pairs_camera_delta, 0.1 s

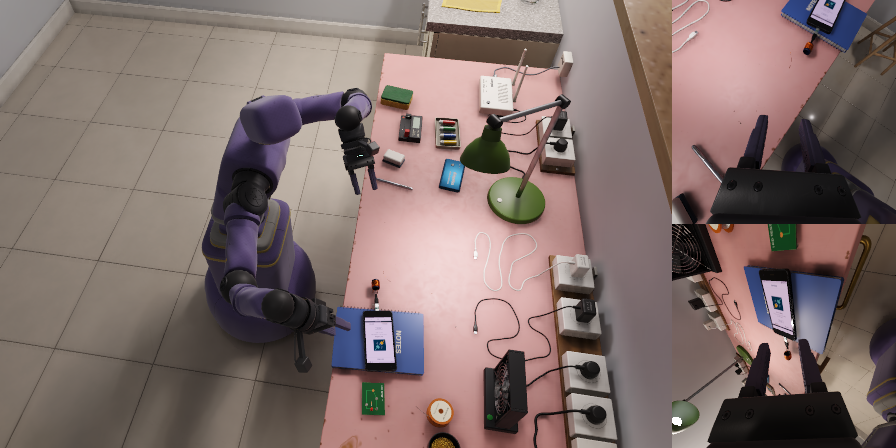R 4 225 1096, 65 38 66, -76 37 54, 32. L 75 -93 1291, 25 95 18, -94 29 -20, 36. Camera 1143, 0 -57 -82

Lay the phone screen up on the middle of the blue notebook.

done
